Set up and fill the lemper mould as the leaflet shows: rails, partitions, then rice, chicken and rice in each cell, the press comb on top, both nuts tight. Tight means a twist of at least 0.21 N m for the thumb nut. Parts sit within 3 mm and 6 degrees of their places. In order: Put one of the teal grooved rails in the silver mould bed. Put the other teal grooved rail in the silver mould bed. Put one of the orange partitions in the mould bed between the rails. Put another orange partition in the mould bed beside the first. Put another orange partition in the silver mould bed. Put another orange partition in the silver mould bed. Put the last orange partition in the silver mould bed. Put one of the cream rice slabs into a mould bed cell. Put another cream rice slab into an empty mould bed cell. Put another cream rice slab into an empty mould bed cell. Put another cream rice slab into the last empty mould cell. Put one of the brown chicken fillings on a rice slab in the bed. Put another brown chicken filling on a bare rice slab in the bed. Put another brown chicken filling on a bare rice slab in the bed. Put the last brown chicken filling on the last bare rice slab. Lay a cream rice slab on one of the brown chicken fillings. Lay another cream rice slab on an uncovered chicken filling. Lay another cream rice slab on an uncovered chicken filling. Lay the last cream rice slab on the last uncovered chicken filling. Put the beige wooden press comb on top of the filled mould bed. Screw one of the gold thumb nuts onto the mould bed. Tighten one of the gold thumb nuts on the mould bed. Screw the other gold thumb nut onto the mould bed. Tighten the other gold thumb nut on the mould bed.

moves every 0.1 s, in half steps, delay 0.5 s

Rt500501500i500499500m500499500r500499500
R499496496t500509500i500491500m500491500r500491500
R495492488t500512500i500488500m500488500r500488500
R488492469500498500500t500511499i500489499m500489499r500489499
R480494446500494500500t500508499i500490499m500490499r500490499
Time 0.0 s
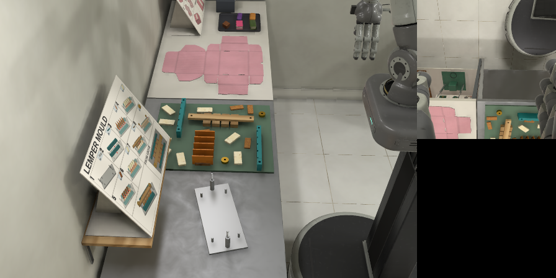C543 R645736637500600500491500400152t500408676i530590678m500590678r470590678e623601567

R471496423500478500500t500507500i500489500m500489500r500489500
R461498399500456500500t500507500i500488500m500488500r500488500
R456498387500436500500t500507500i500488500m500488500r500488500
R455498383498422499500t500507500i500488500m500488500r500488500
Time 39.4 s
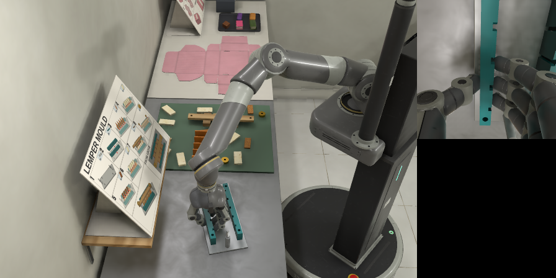C543 R493808477501600502598498518013t500481676i530517678m500517677r470518677e543702552

R501504498
R500506500
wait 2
R500504500
hold
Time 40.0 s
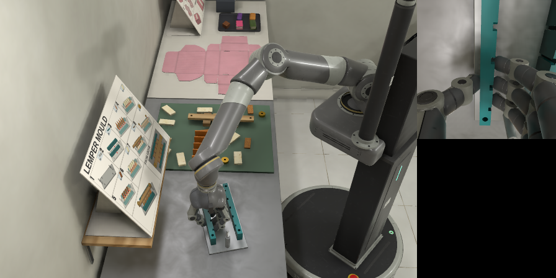C543 R493808477501600502598499518013t500481676i530517678m500517677r470518677e543702552

R498502499
R497500497
hold
R494498498
R496498499
R500500500
R500502500
hold
R500504500
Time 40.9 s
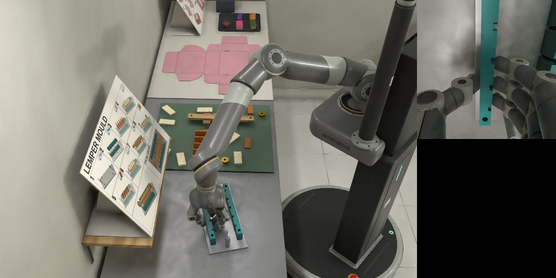C543 R493808477502600502598498518013t500481676i530517678m500517677r470518677e543703552

R498504499
R496502501
R493500502
R498502501
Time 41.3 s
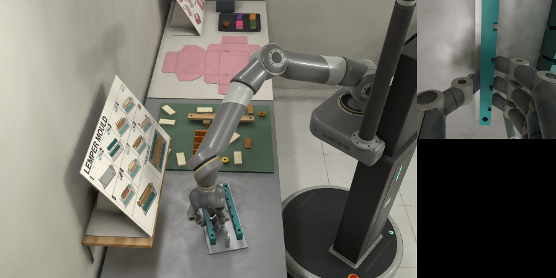C543 R493808477501600502598498518013t500482676i530517678m500517677r470518677e543702552

hold
R499504502
hold
R499506502
R498504501
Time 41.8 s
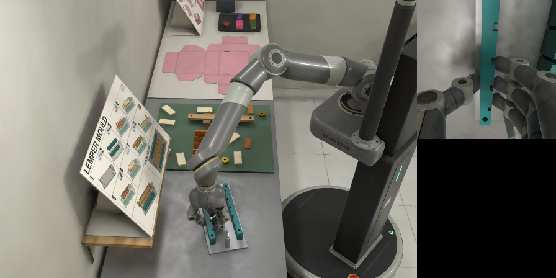C543 R493808477502600502598498518013t500482676i530517678m500517677r470518677e543702552

R494502505
R494502507
R494500507
R496498507
R497500503500500500500
R499502504
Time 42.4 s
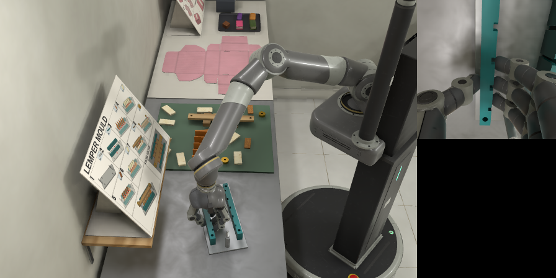C543 R493808477502600502598498518013t500482676i530517678m500518677r470518677e543702552

R499504502
hold
R499506504
R498504506
R498502508
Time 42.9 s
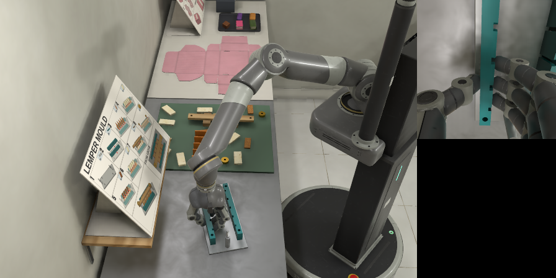C543 R493808477502600502598498518013t500482676i530517678m500517677r470518677e543702552

hold
R499502504
R499504502
hold
R499506502
R499506504
